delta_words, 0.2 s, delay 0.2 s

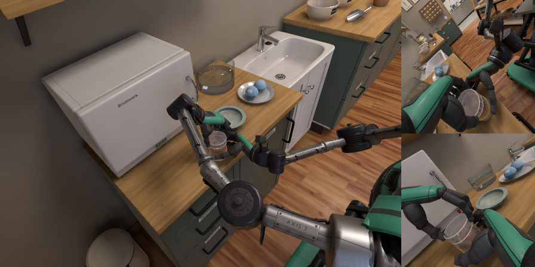R -12 677 576, -95 29 7, 7 0 100, 83, tips 15 -2 124, 21 95 125, 4 96 125, -12 96 121, -28 96 107. L -14 634 574, 1 100 -3, -84 -1 -55, 63, tips 14 -9 124, 22 -86 126, 4 -88 125, -13 -83 121, -27 -83 109. Camera 727, -8 72 69, 99 11 0

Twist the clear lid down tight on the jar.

R right 14 up 4 open 7t500497500i500504500m500503500r500504501l500503498 L left 1 up 7 close 15t504454487i499522497m501517497r500506499
